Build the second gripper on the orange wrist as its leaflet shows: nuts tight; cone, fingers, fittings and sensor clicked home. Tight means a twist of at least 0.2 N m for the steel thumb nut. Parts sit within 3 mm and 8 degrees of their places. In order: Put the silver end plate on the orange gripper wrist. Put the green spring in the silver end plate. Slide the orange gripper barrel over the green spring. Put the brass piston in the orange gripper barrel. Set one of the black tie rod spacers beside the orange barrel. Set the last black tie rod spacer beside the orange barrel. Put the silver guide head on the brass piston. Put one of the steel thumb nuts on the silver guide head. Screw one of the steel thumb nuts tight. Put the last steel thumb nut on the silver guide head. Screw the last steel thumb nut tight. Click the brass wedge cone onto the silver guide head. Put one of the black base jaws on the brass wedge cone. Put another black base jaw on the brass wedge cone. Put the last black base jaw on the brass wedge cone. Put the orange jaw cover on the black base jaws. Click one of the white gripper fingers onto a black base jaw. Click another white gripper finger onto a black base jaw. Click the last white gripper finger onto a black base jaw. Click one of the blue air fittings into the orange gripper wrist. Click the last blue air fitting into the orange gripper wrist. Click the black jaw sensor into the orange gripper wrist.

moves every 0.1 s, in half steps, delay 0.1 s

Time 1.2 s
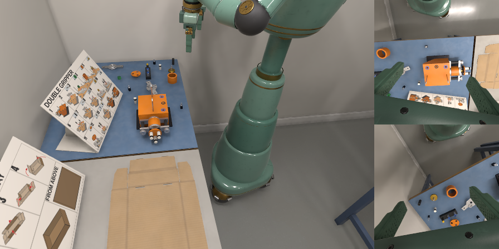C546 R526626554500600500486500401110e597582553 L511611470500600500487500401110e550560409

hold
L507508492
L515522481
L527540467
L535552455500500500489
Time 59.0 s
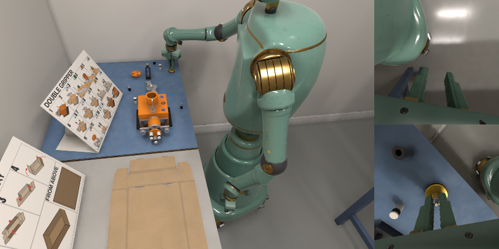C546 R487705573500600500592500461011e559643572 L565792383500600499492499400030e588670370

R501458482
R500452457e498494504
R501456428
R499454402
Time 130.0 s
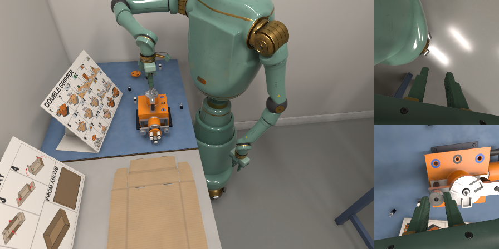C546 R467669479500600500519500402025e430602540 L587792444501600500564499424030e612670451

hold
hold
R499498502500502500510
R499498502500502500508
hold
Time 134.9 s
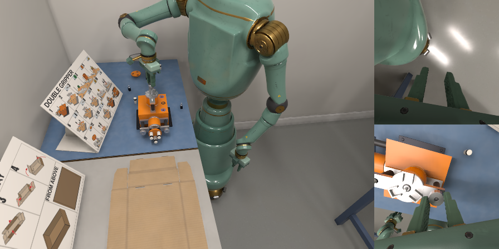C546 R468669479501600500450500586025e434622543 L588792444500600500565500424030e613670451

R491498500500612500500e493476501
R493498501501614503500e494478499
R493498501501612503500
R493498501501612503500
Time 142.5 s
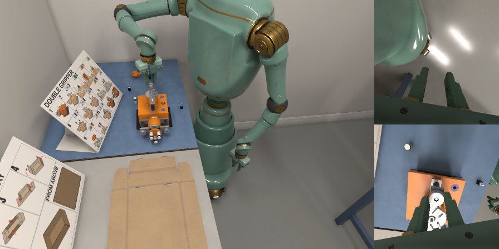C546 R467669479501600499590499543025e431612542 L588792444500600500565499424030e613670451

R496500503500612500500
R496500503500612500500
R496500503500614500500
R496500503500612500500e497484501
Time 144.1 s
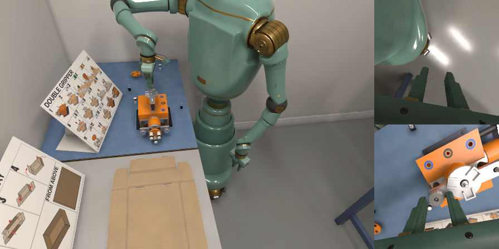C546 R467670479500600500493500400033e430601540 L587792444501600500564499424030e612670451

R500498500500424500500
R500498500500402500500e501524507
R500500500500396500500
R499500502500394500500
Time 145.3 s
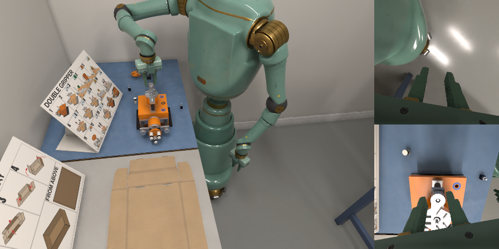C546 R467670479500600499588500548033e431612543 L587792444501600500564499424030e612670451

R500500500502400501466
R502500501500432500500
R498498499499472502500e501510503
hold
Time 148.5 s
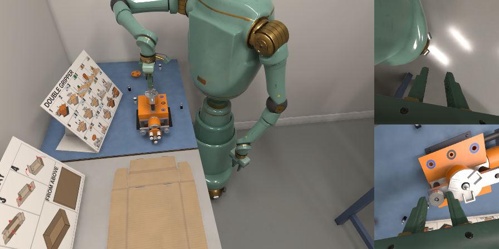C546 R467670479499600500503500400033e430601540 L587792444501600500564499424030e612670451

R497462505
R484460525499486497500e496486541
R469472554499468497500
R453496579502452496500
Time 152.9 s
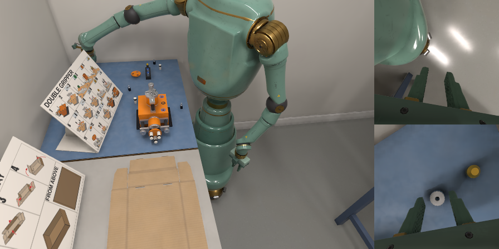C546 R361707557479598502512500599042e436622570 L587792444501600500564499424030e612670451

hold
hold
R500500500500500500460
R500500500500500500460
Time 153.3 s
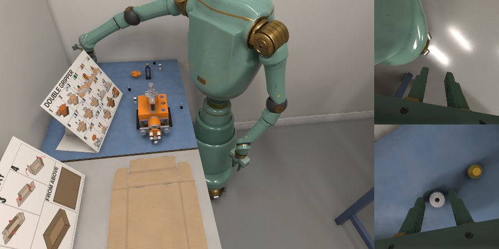C546 R361708557479598502512500599042e436623568 L587792444501600500564499424030e612670451

R500498500500500500469
R500498500
hold
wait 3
Re504510502
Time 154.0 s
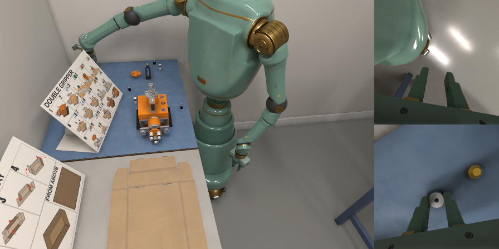C546 R360708557479598502512500599025e436623568 L587792444501600500564499424030e612670451

Re508518502
Re508520502
Re509520500
Re508520498
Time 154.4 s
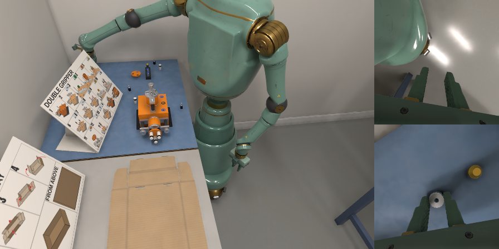C546 R361708557479598502512500599025e438626569 L587792444501600500564499424030e612670451

Re509520496
Re507520495
Re508520493
Re507520492
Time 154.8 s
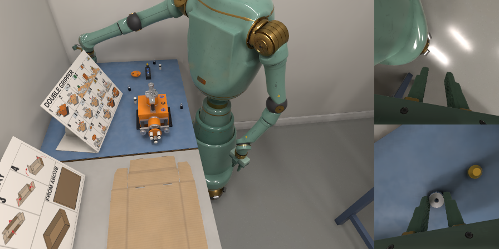C546 R361708557479598502512500599025e439631568 L587792444501600500564499424030e612670451

Re507518490
Re507518488
R500498500e508518486
Re507520483
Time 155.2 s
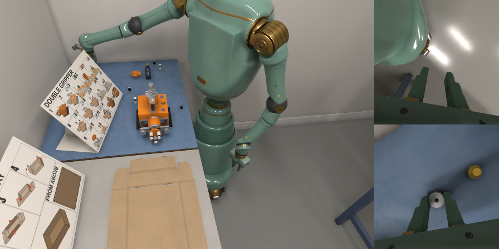C546 R361708557479598502512500599025e441635566 L587792444501600500564499424030e612670451

hold
hold
hold
R502478501
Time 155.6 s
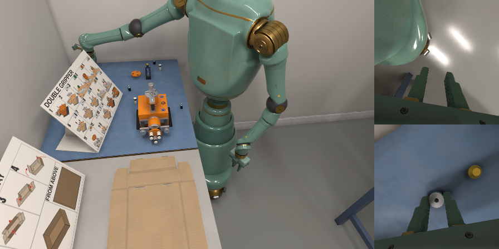C546 R361708557479598502512500599025e442637563 L587792444501600500564499424030e613670451

R508456498502498501500
R526444489500492500500e526522544
R548444478500484500500
R575452466500474500500
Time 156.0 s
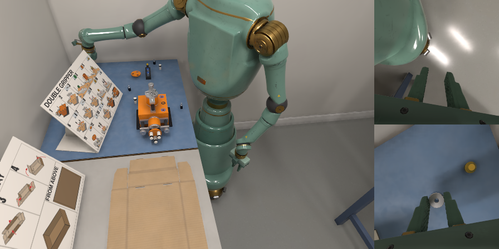C546 R364699555478597502507500600025e445640570 L587792444501600500564499424030e613670451

R598462453499468497500
R607466444499464497500
R609466436499460497500
R606466430500456496500e526502532
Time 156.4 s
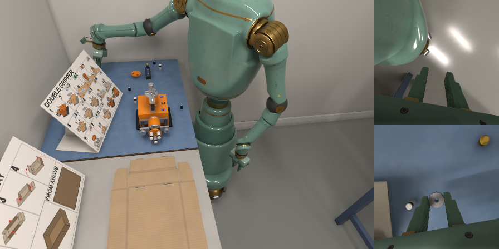C546 R385690544477597497483499599025e456644584 L587792444501600500564499424030e613670451

R601466423500454496500e514500517
R597466414499452497500e503498504
R591466411499452497500e491496491
R589466407499450497500e481500476
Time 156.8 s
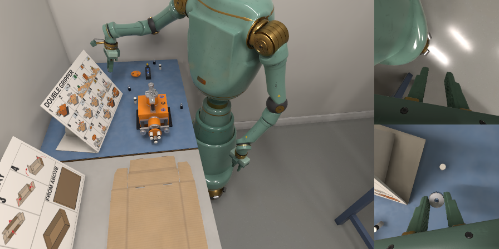C546 R406683527480597490451499587025e460644589 L587792444501600500564499424030e613670451

R586466403499450497500e474502463
R585466402499450497500e469504452
R585464402501448498500e467504439
R585464402501448498500e467504427
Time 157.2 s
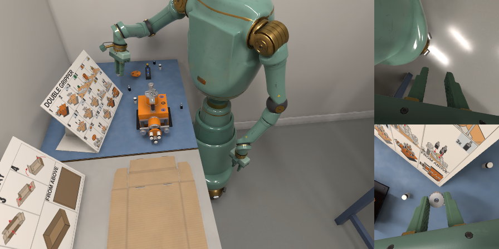C546 R424676507486598484423499564025e455645582 L587792444501600500564499424030e613670451

R585464402499450497500e467502418
R585464401499452497500e467498409
R585462402498452499500e469494401
R584462404498454499500e475490398
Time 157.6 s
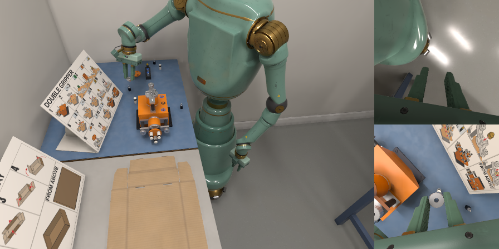C546 R442668486492598481405499532025e448645565 L587792444501600500564499424030e612670451

R585464405499458497500
R579466413501464498500e482470399
R572470421500468500500e489470407
R563478430498474499500
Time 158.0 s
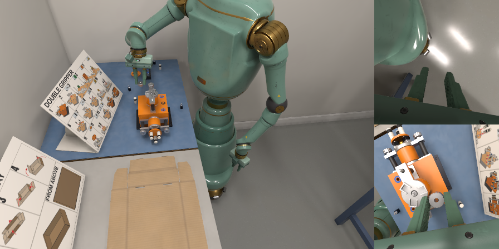C546 R459661467498598480400499503025e443641543 L587792444501600500564499424030e612670451

R557488437499478497500
R545502450499482497500
R533516463498488499500
R520524479
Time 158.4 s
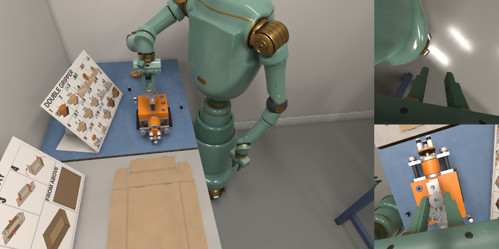C546 R470660455503598480401500488025e445638527 L587792444501600500564499424030e612670451

R509524491500498500500
R504514497
R501506498
hold
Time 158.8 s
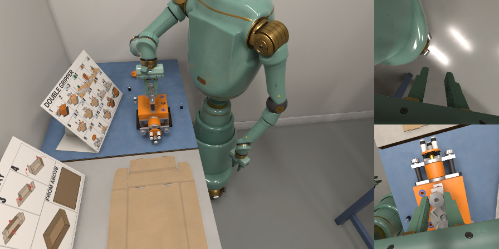C546 R472664453503598480401500486025e449642525 L587792444501600500564499424030e612670451

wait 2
R500500500
R500504500498498499500e511514501
R500508500
R500510500
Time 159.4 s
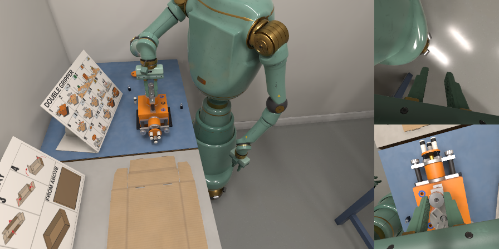C546 R472665452504598479401501486025e450644525 L587792444501600500564499424030e612670451

R500510500
R502512501
R502510501
R500510500
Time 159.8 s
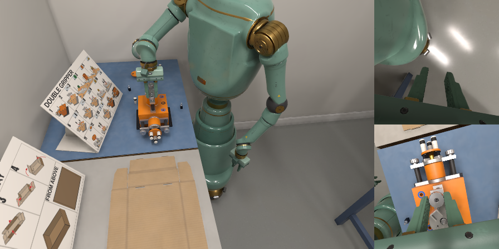C546 R472667452504598479401501485025e452646526 L587792444501600500564499424030e613670451

R500510500
R499508502
hold
hold
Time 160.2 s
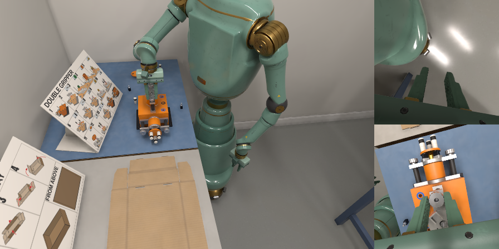C546 R471669452503598479401500485025e453648526 L587792444501600500564499424030e613670451

R500498500500500500500
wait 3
R500500500500500500510
R500500500500500500508
hold
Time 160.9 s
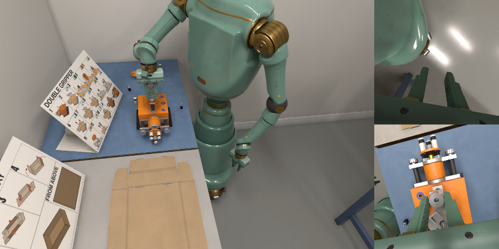C546 R471669452503598479401500485027e453648526 L587792444501600500564499424030e613670451

hold
R502498501502500501500
R504500502521500502500e473454470
R502504501542496507500e457410440
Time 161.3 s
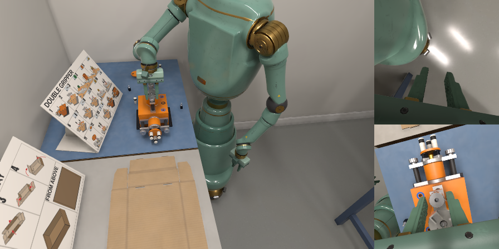C546 R472669453503598481401500485033e453648526 L587792444501600500564499424030e613670451

R498502499534462509500e468422451
R497498501513420505500e488466480
R500498504502400501500e501498498
R501498503500400500466
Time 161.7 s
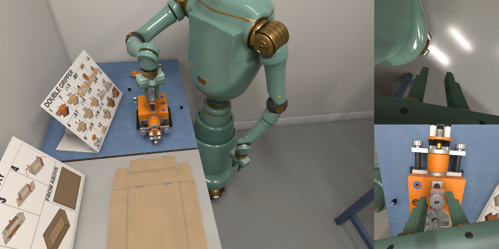C546 R471670453500600500415500448033e446634517 L588792444501600500564499424030e613670451

R501500498500434500500
R503500499501474498500
hold
R502500501498504499500
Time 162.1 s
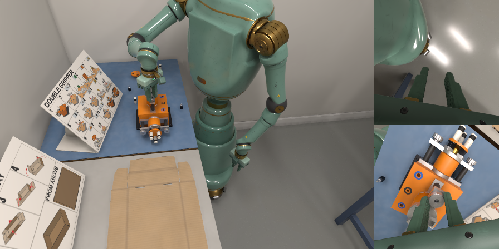C546 R471670453500600501441500419026e448636517 L587792444501600500564499424030e612670451

R502500501498542499500
R502500501500584500500
R502500501500606500500e484474500
R502500501500610500500
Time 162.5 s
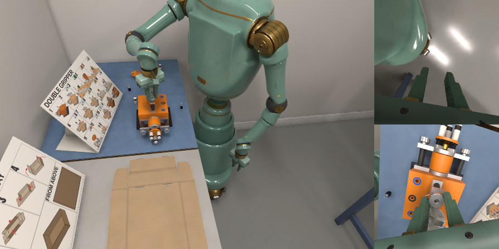C546 R471670453500600500414500450026e446633518 L587792444501600500564499424030e612670451

R502500501500610500500
R502500501500610500500
R503500499500610500500e489476499
R503500499500610500500
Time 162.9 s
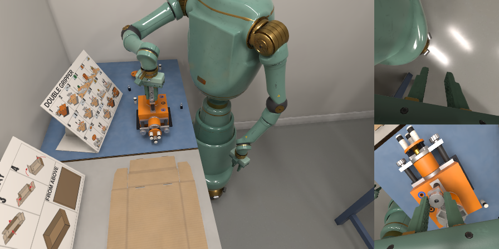C546 R471670453500600500404500529026e442627518 L587792444501600500564499424030e612670451

R502500501498610499500
R502500501498610499500
R502500501501608498500e492478498
R502500501501610498500
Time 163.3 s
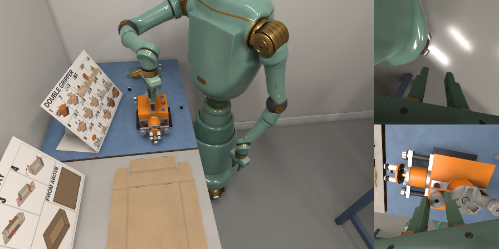C546 R471670453499600500457500590026e440621517 L587792444501600500564499424030e612670451

R502500501500610500500
R502500501500608500500
R502500501498610499500
R502500501498610499500e496480498
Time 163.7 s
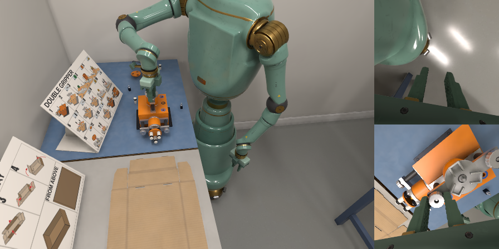C546 R471670453500600500537500593026e438615517 L587792444501600500565499424030e613670451

R502500501500608500500
R502500501500608500500
R502500501500608500500
R502500501500610500500
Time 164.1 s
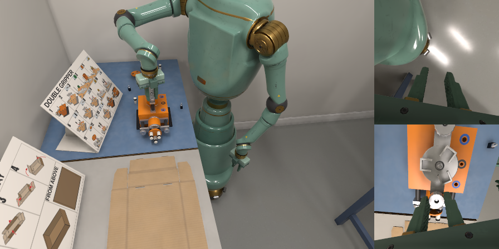C546 R471670453500600500593500536026e437609516 L587792444501600500564499424030e612670451

R502500501500610500500e499480497
R504500500498608499500
R504500500498608499500
R504500500501608498500
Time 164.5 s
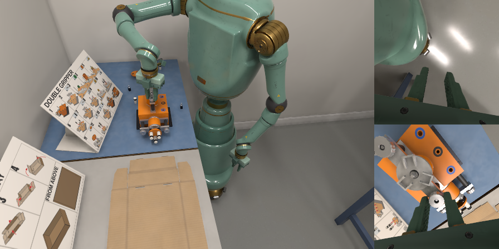C546 R471670453499600500590500456026e437604515 L587792444501600500564499424030e612670451

R504500500501608498500
R504500500498610499500
R504500500498610499500
R504500500498604499500
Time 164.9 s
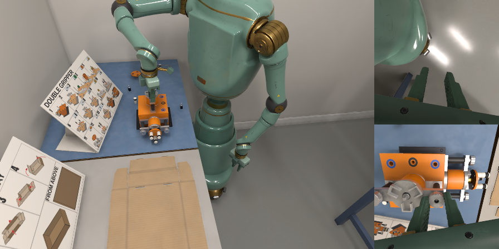C546 R471670453499600500528500404026e437597514 L587792444501600500564499424030e612670451

R504500500498566499500
R504500500498526499500
hold
hold
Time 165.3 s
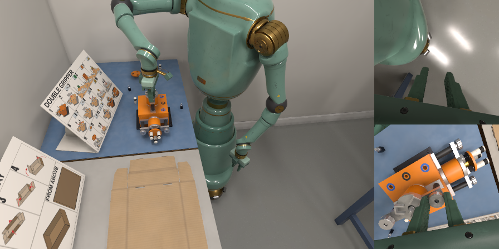C546 R471670453499600500488500401026e438593513 L587792444501600500564499424030e612670451

R502498501500500500500
hold
hold
hold
R502498501500500500500
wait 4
R502498501500500500510
R502498501500500500508
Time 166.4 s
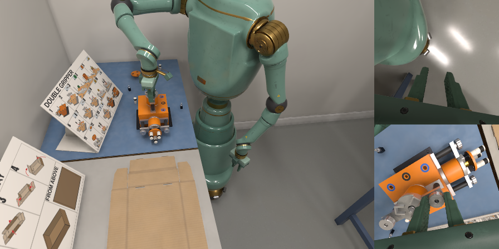C546 R471670453499600500487500401026e438593513 L587792444501600500564499424030e612670451

hold
hold
R500500500498470499500
R503500499498424499500
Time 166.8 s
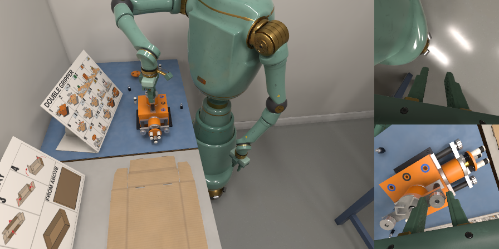C546 R471670453499600500490500401034e438593513 L587792444501600500564499424030e612670451

R503500499500394500500
R503500499502384501500
R500500500502384501500
R500500500500384500500
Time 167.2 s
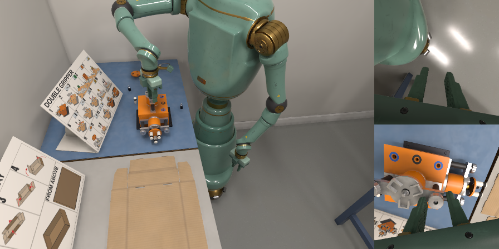C546 R472670452500600500563500422034e437598514 L587792444501600500564499424030e612670451

R500500500500384500500e498536508
R499500502500384500500
R500500500500384500500
R500498500500382500500
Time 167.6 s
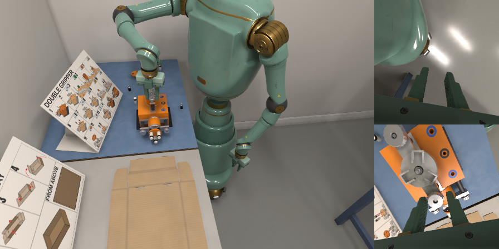C546 R472670452501600500600499499034e437605516 L587792444501600500565499424030e612670451

R502500501500384500500
R502500501499384502500
R500500500499384502500
R500500500500382500500e507532504
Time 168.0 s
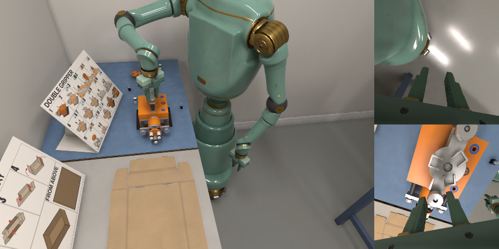C546 R472670452500600500565500576034e438610516 L587792444501600500564499424030e612670451

R500500500502384501500
R500500500499384502500
R500500500499382502500e507532504
R499500502500384500500
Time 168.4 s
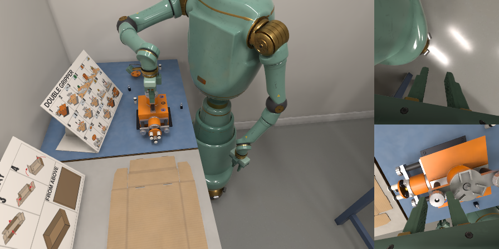C546 R472670452500600500482500598034e439616517 L587792444500600500564500424030e612670451

R502500501500384500500
R500500500500384500500
R500500500499384502500e513532500
R500498500499384502500
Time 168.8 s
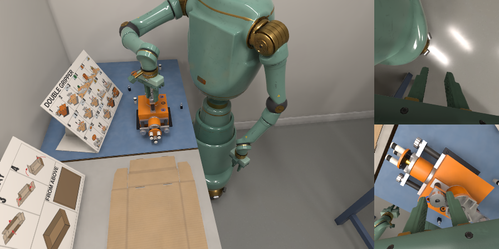C546 R472670452500600500413500549034e441623517 L587792444501600500565499424030e612670451

R502500501500384500500
R502500501500384500500e516532500
R500500500500382500500
R500500500499384502500
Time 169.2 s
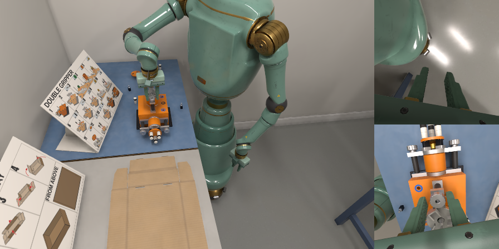C546 R472670452501600500407501464034e444630518 L587792444501600500564499424030e612670451

R500500500499410502466
R500500500500456500500e510514499
hold
hold
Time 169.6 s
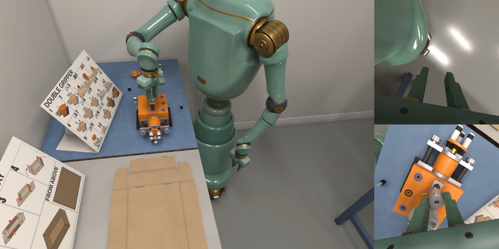C546 R472670452500600500437500422025e447634518 L587792444501600500565499424030e612670451

R502500501500526500500
R502500501500570500500
R502500501500598500500e485474499
R502500501500608500500
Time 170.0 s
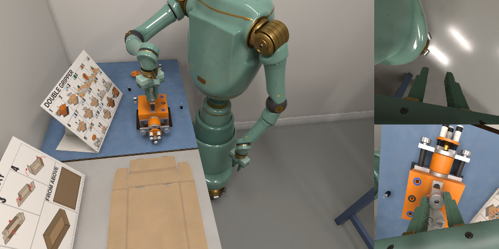C546 R472670452500600500415500447025e446632518 L587792444501600500564499424030e612670451

R502500501500610500500
R504500502500612500500e487474500
R504500502501612498500
R504500502501610498500
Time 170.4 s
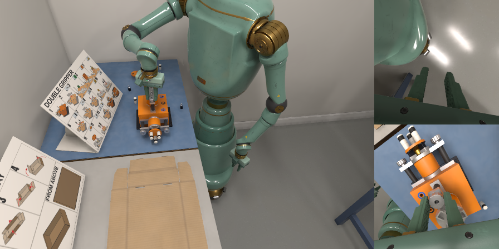C546 R471670452500600500404500526025e442626517 L587792444501600500564499424030e612670451

R504500502500610500500
R505500503500610500500e492476498
R506500501501610498500
R506500501499610497500
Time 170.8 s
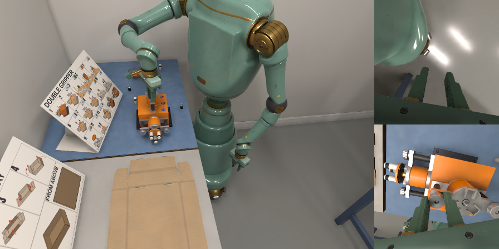C546 R471670452499600500454500589025e440620517 L587792444501600500564499424030e612670451

R506498501499610497500
R506498501501610498500e495476497
R507498499499610497500
R507498499498610499500
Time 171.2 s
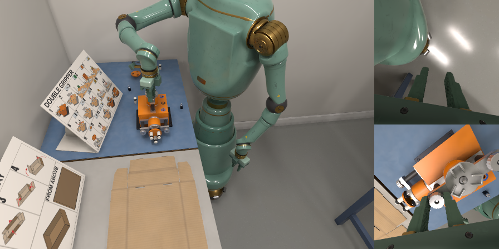C546 R471670453500600500533500594025e438615517 L587792444501600500564499424030e612670451

R507498499498612499500
R507498499498610499500
R505498498498610499500e497478496
R506498497498610499500
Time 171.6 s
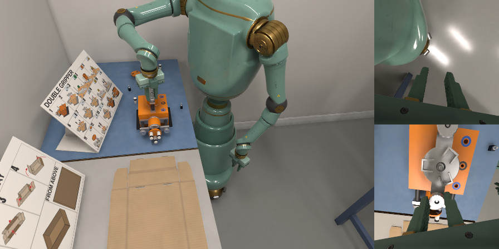C546 R471670453500600501592500539025e437608516 L587792444501600500564499424030e612670451

R506498497498610499500
R506498497498610499500
R506498497498610499500
R504498497498610499500
